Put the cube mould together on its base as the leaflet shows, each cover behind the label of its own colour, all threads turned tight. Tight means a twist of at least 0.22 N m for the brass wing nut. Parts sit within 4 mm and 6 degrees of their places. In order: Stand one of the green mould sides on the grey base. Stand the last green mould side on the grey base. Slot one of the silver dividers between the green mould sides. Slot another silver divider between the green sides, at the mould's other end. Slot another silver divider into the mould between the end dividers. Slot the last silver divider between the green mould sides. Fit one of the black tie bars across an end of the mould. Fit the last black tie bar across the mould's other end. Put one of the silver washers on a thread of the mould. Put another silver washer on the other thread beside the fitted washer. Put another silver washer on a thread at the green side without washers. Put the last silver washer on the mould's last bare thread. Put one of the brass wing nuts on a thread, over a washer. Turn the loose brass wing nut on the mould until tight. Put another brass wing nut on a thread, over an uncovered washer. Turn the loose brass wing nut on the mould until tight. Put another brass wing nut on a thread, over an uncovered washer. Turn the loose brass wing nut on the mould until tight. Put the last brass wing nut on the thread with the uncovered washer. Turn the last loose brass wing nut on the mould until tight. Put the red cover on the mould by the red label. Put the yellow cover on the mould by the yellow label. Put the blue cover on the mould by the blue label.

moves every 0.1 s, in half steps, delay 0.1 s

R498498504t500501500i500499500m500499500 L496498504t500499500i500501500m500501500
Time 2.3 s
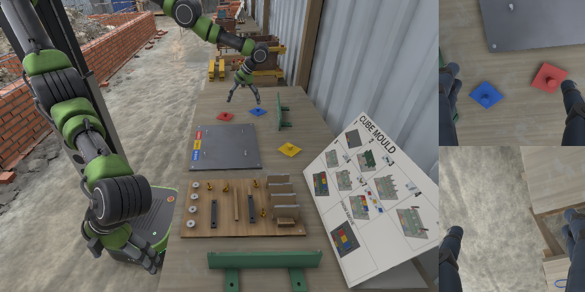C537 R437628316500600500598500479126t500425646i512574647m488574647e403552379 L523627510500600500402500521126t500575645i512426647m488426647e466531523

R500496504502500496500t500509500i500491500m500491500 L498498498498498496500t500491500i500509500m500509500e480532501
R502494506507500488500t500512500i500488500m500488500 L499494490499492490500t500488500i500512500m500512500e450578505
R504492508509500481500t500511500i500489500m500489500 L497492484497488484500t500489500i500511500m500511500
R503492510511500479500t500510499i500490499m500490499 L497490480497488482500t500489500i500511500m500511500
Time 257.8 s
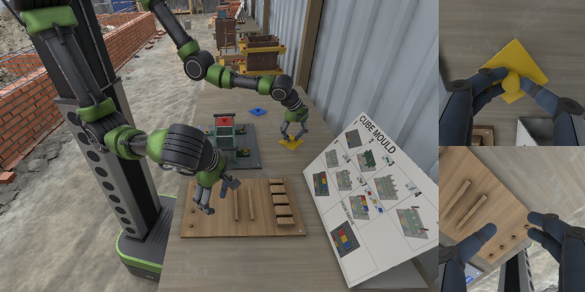C537 R490621351500600500435500424039t500471645i512528647m488528646e414588390 L569644450498600500600502491013t500517644i512487646m488486646e475574487

L465490508498488500500
L431480516498476500500
L398472524498466500500
L380468527500460500500
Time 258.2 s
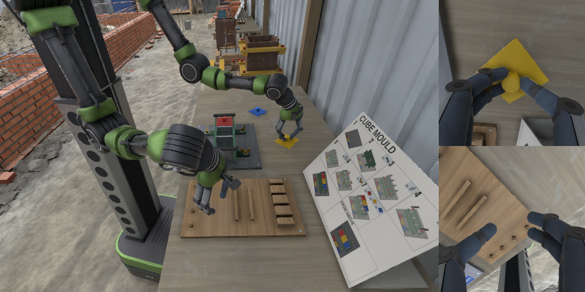C537 R490621350500600500435500424039t500471645i512528647m488528646e414588390 L562642451498600499600502501013t500517644i512487646m488486646e470578489

L372466531500456502500
L370466530500456502500
L372466531498456502500
L370466528498456502500
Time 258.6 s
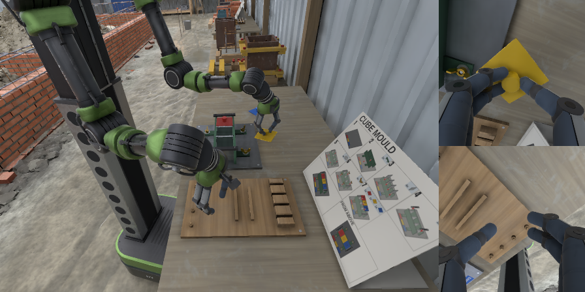C537 R490621351500600500435500424039t500471645i512528647m488528646e414588390 L537636456499600498595502530013t500517644i512487646m488486646e447587498

L370466528498454502500
L370466530498454502500
L374468529500456502500
L380472527500460504500
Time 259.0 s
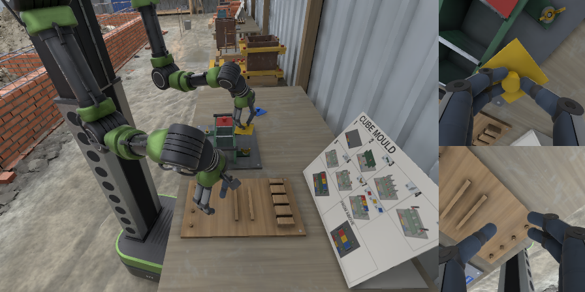C537 R490621351500600500435500424039t500471645i512528647m488528646e414588390 L514630461500600495583503555013t500517644i512487646m488486646e432590506

L401482522500466504500
L425498518500474502500
L453516511500484502500
L476530507
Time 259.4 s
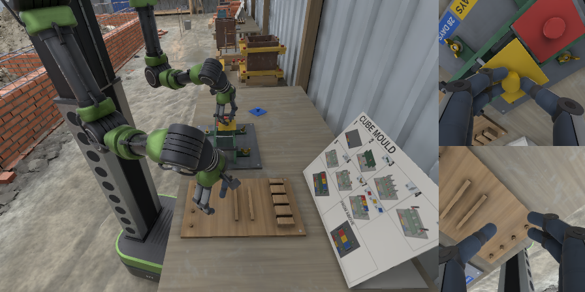C537 R490621351500600500435500424039t500471645i512528647m488528646e414588390 L499628464500600495573504569013t500517644i512487646m488486646e425590513

L490524503
hold
Lt500490496i500510496m500510496
Lt500492498i500508497m500509497
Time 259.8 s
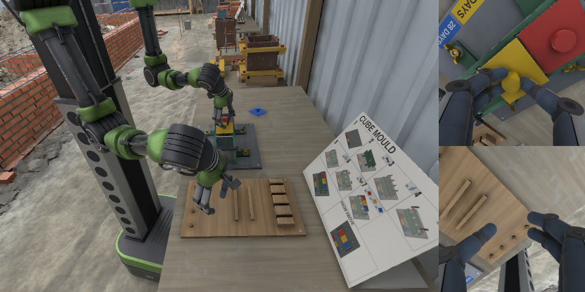C537 R490621351500600500435500424039t500471645i512528647m488528646e414588390 L498632465499600495572504569013t500517644i512487646m488486646e424590513

hold
L498500502
L500506502496500502500t500491497m500508497
L500512502494500502500
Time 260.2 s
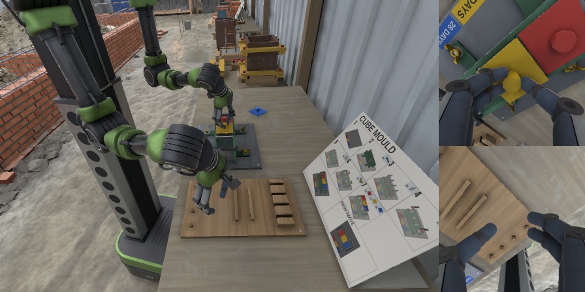C537 R490621351500600500435500424039t500471645i512528647m488528646e414588390 L498632465499600495572504569014t500518645i512487646m488486646e424590513

L500518502
L498520502
L498516502
hold
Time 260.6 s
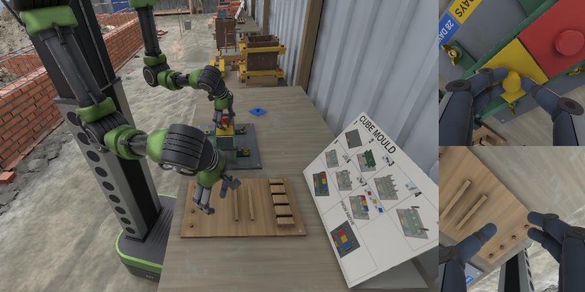C537 R490621351500600500435500424039t500471645i512528647m488528646e414588390 L498635465498600493572507569014t500518645i512487646m488486646e423590514

hold
Lt500489496i500509496m500510496
Lt500488495i500510496m500511496
Lt500487494i500511495m500512495
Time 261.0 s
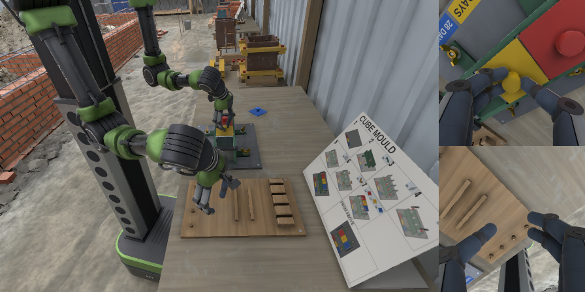C537 R490621351500600500435500424039t500471645i512528647m488528646e414588390 L498635465498600493572506569013t500517645i512487646m488486646e423590514

Lt500487495
hold
Li500511496
hold
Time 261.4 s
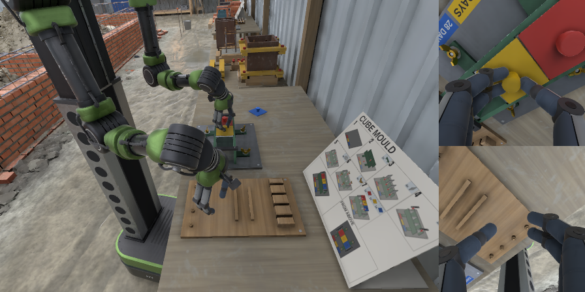C537 R490621351500600500435500424039t500471645i512528647m488528646e414588390 L498635465498600493572506569013t500517644i512487646m488486646e423590514

hold
hold
hold
hold
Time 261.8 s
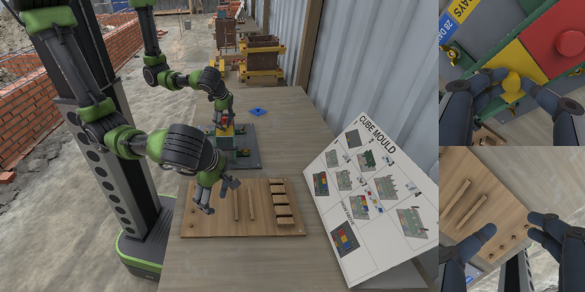C537 R490621351500600500435500424039t500471645i512528647m488528646e414588390 L498635465498600493572506569013t500517644i512487646m488486646e423590514

hold
hold
hold
hold
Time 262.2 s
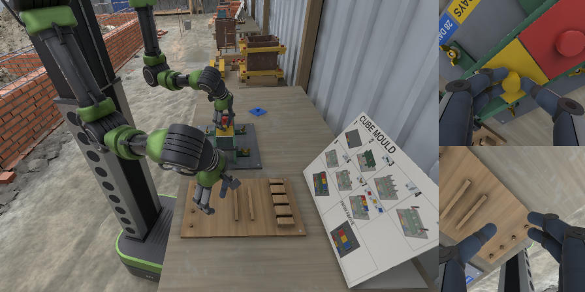C537 R490621351500600500435500424039t500471645i512528647m488528646e414588390 L498635465498600493572506569013t500517644i512487646m488486646e423590514

L498500502t500492497i500507497m500508497
Lt500498499i500502499m500502499
L498498502t500501500i500499500m500499500
L498496502t500502500i500498500m500498500
L498494500t500503500i500497500m500497500
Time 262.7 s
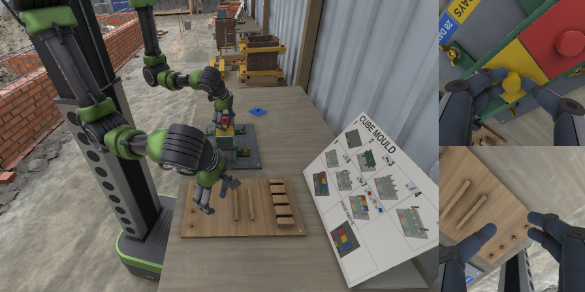C537 R490621351500600500435500424039t500471645i512528647m488528646e414588390 L498635465498600493572506569016t500519644i512486646m488485646e423590514

L500488502t500505500i500493500m500493500
L500470502t500509500i500488500m500490500
L502452508t500506501i500490500
L509450519500498500500t500503501
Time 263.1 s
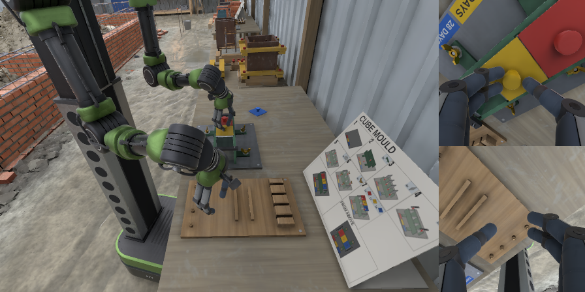C537 R490621351500600500435500424039t500471645i512528647m488528646e414588390 L498633465498600493572506569027t500524645i512480646m488479646e423590514

L522458535500496500500
L539476560502492500500
L553492585502488500500
L566512606504486500500
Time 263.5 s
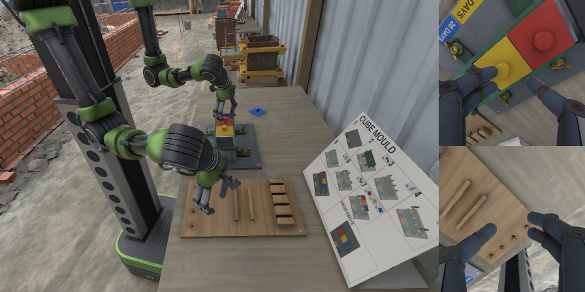C537 R490621350500600500435500424039t500471645i512528647m488528646e414588390 L503625472498600493570506571036t500527645i512474646m488474646e424590512

L573526617504484500500
L577536621504484500500
L577540623504484498500
L577544623504484498500
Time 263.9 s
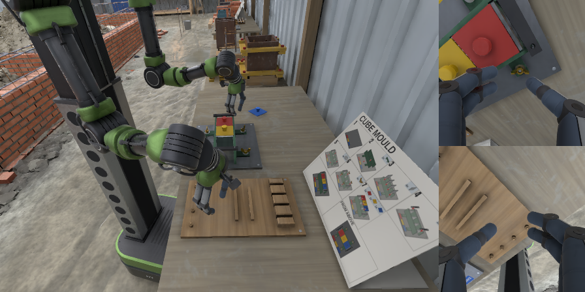C537 R490621351500600500435500424039t500471645i512528647m488528646e414588390 L516630492498600494563506578036t500527645i512474646m488474646e427590510

L577544623504484498500
L577544621504484498500
L579544621504484498500
L579546621504484498500
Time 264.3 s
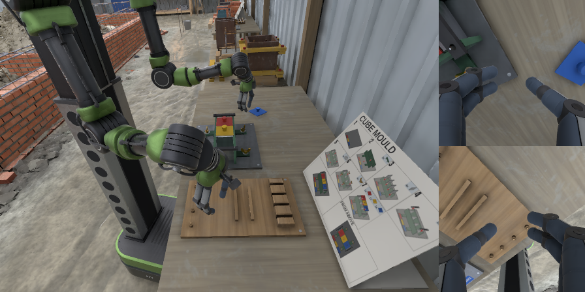C537 R490621351500600500435500424039t500471645i512528647m488528646e414588390 L528637512498600495556505583036t500527645i512474646m488474646e434590509

L575544619504484498500
L566538604504486498500
L553530583504488498500
L531518550
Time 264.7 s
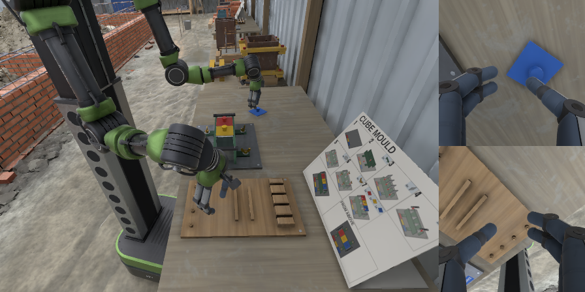C537 R490621351500600500435500424039t500471645i512528647m488528646e414588390 L543646535499600497546503588036t500527645i512474646m488474646e451587512

L513508523
hold
hold
hold
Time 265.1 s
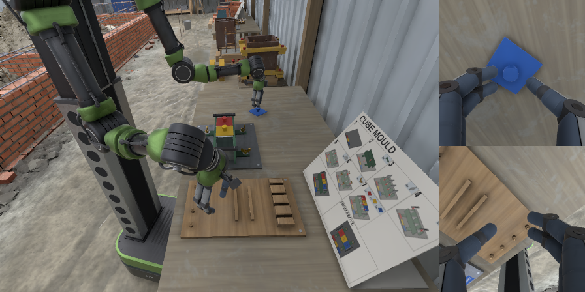C537 R490621351500600500435500424039t500471645i512528647m488528646e414588390 L546647539499600498545502590036t500527645i512474646m488474646e453587513

hold
hold
L500516500500498500500t500495500i500504500m500504500
L500530500
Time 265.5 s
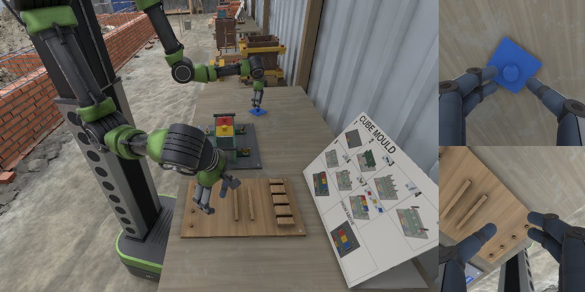C537 R490621351500600500435500424039t500471645i512528647m488528646e414588390 L546648539499600498544502590035t500526645i512474646m488474646e453587513

L498536502t500495500m500504500
L498530502t500495500i500504500m500504500
L498518500t500495500i500504500m500504500
Lt500495500i500504500m500504500
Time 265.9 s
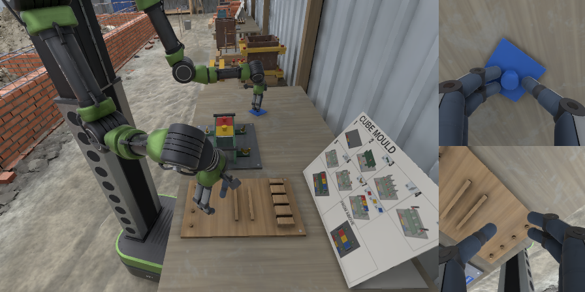C537 R490621351500600500435500424039t500471645i512528647m488528646e414588390 L546654539499600498544502590025t500521645i512478646m488479646e454586513

Lt500495500i500504500m500504500
Lt500495500i500504500m500504500
Lt500495500i500504500m500504500
Lt500499499i500499500m500501500
Lt500494497i500504498m500504498
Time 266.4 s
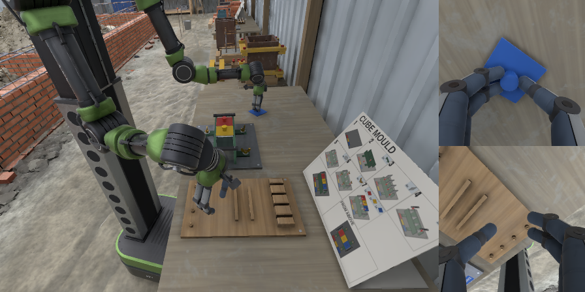C537 R490621351500600500435500424039t500471645i512528647m488528646e414588390 L546654539499600498544502590016t500516646i512482647m488482647e454586513

L498498502t500488494i500509496m500509496
L498488502t500484493i500512496m500512496
L498474502m500512496
L498452500t500486494
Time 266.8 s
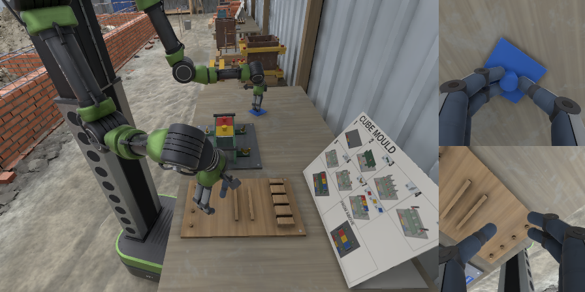C537 R490621351500600500435500424039t500471645i512528647m488528646e414588390 L546653539499600498544502590013t500514644i512483646m488483646e454587513

L498438500
L498450500i500512496
L498474500
L498492500
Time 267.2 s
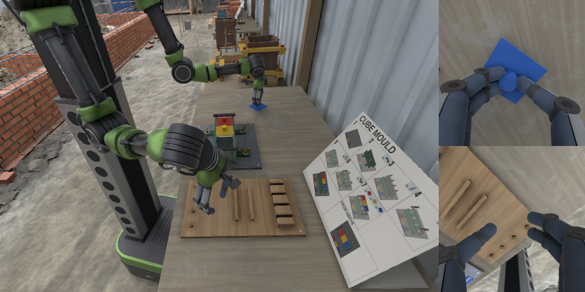C537 R490621351500600500435500424039t500471645i512528647m488528646e414588390 L546644539499600498544502590013t500514644i512483646m488483646e453587513

hold
hold
L491490485500502500500
L480480465500506500500
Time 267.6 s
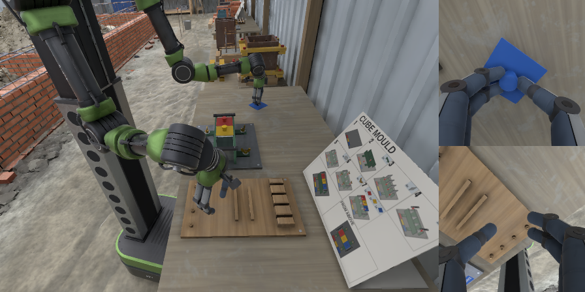C537 R490621351500600500435500424039t500471645i512528647m488528646e414588390 L546644539499600498544502590013t500514644i512483646m488483646e453587513

L462470434500512500500
L449464409500518500500
L440462390498522500500
L437460382498522500500
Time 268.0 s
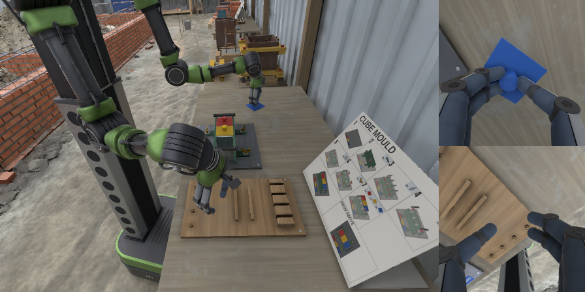C537 R490621351500600500435500424039t500471645i512528647m488528646e414588390 L540639527499600499551502586013t500514644i512483646m488483646e446588510

L435462378498522502500
L435462378498524502500
L435464378498524502500
L435464378498524502500
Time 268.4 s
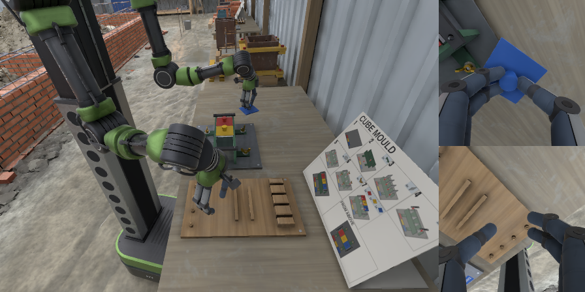C537 R490621351500600500435500424039t500471645i512528647m488528646e414588390 L527631502499600498564502577013t500514644i512483646m488483646e434590508

L435464378498522502500
L435464378496524502500
L435466378496524502500t500487495m500512495
L435466378496524502500
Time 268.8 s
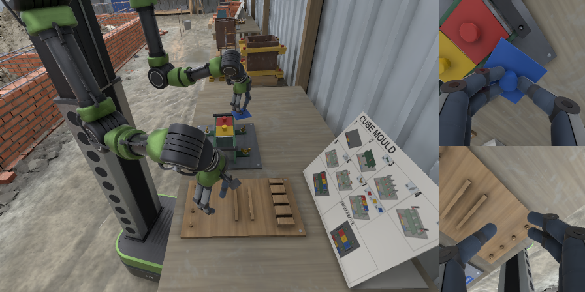C537 R490621351500600500435500424039t500471645i512528647m488528646e414588390 L516625480498600498575503567013t500514644i512483646m488483646e430590509

L435470376498524502500
L437478376498522502500
L441492384498522502500
L446506399498518502500
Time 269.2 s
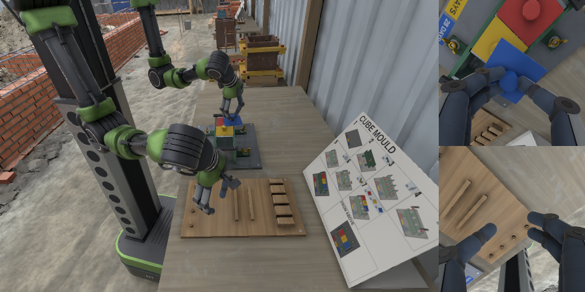C537 R490621351500600500435500424039t500471645i512528647m488528646e414588390 L506621461497600498582503557013t500514645i512483646m488484646e431590507

L457520421498516502500
L469532444498510502500
L482546467498506502500
L489552483498504502500
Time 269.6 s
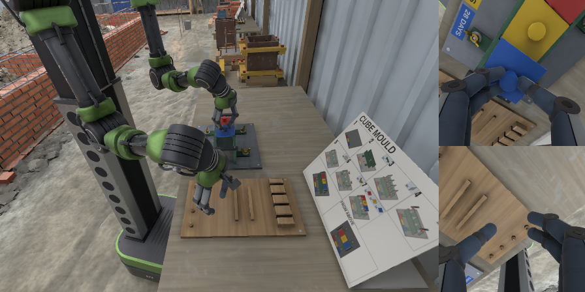C537 R490621350500600500435500424039t500471645i512528647m488528646e414588390 L499625447496600498587504549013t500514645i512483646m488484646e432590504

L494538494
hold
hold
hold
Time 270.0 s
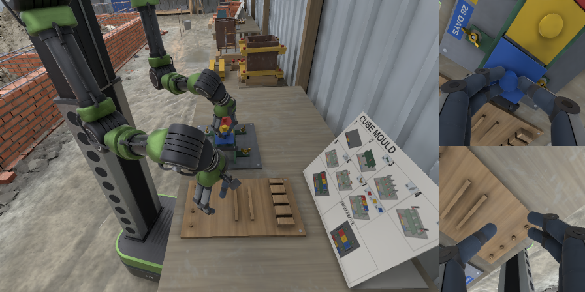C537 R490621350500600500435500424039t500471645i512528647m488528646e414588390 L499631445496600497588505548013t500514645i512483646m488484646e432590504

hold
hold
hold
L500498504
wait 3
L498504500502500498500
L498512500504502498500
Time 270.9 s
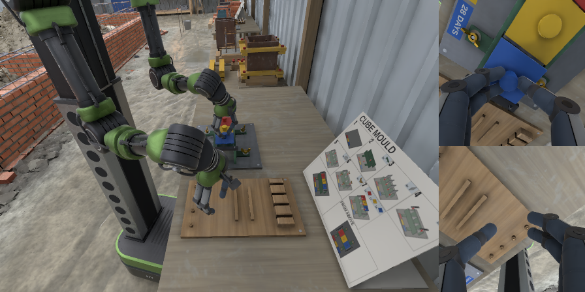C537 R490621350500600500435500424039t500471645i512528647m488528646e414588390 L499631445496600497588505548013t500514645i512483646m488484646e432590505

L498520500504502498500
L498522502
L498516502
hold
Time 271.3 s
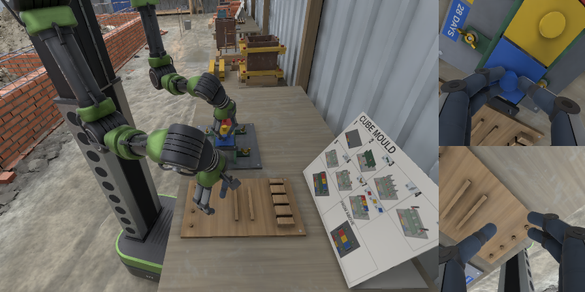C537 R490621350500600500435500424039t500471645i512528647m488528646e414588390 L499635445497600499588503547013t500514645i512483646m488484646e432590504

hold
hold
L498500502t500490496i500509497m500509497
L498498502t500497499i500503499m500503499
Lt500501500i500499500m500499500
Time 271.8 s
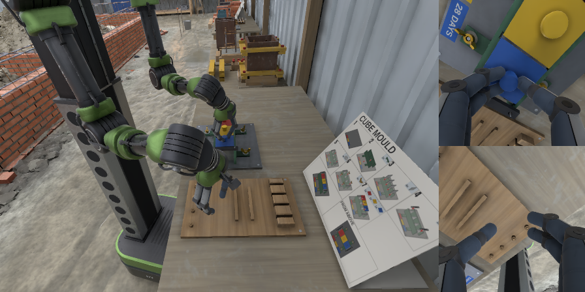C537 R490621351500600500435500424039t500471645i512528647m488528646e414588390 L499635445497600499588503547013t500514645i512483646m488484646e432590504

L498496502t500502500i500498500m500498500
L498494502t500503500i500497500m500497500
L498488502t500504500i500496500m500496500
L498468502t500514500i500488500m500488500
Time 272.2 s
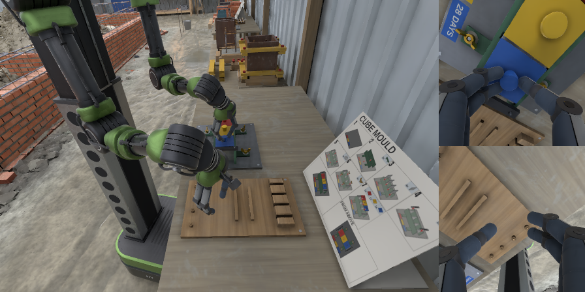C537 R490621350500600500435500424039t500471645i512528647m488528646e414588390 L498635445497600499588503547019t500517645i512481646m488481646e432590505

L494446502t500516500i500487500m500487500
L482426503
L470416502t500507500m500494500
L462420504
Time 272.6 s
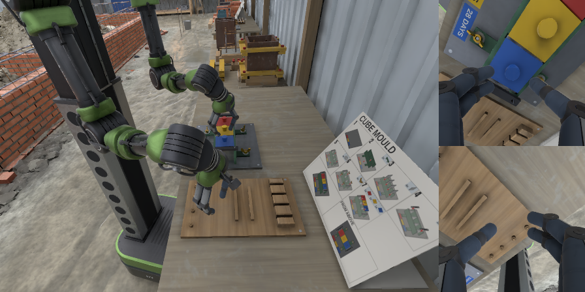C537 R490621350500600500435500424039t500471645i512528647m488528646e414588390 L496623445497600499588503547048t500533645i512468646m488468646e432590504

L462434502
L472460502
hold
hold
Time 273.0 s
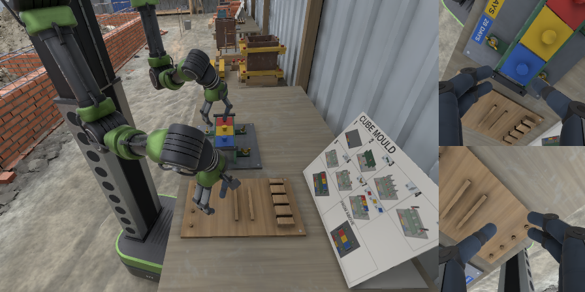C537 R490621351500600500435500424039t500471645i512528647m488528646e414588390 L491614445497600499588503547049t500534645i512467646m488467646e432590504

hold
hold
hold
hold
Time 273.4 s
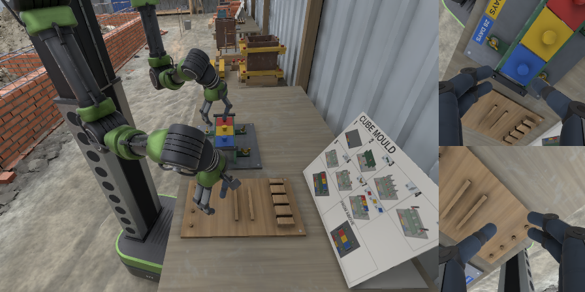C537 R490621350500600500435500424039t500471645i512528647m488528646e414588390 L491614445497600499588503547049t500534645i512467646m488467646e432590504

hold
hold
hold
hold
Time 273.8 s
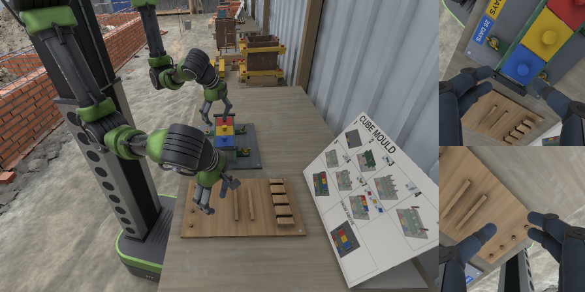C537 R490621350500600500435500424039t500471645i512528647m488528646e414588390 L491614445497600499588503547049t500534645i512467646m488467646e432590504

hold
hold
hold
hold
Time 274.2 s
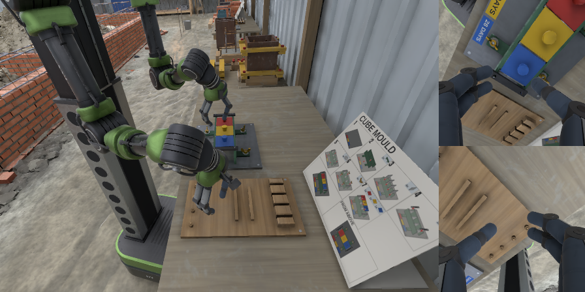C537 R490621350500600500435500424039t500471645i512528647m488528646e414588390 L491614445497600499588503547049t500534645i512467646m488467646e432590504

done
